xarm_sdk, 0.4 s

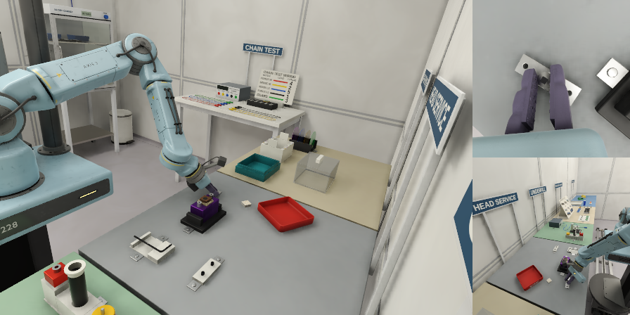R 388 440 22, 45 51 -74, 75 -66 0, 14. Camera 824 -240 498, -44 81 -39, 85 51 10
arm.set_servo_cartesian([387.8, 440.0, 22.3, -179.9, -42.4, 48.5])
arm.set_gripper_position(171)

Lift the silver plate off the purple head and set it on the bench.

arm.set_servo_cartesian([387.8, 440.0, 21.3, -179.8, -42.4, 48.6])
arm.set_gripper_position(303)
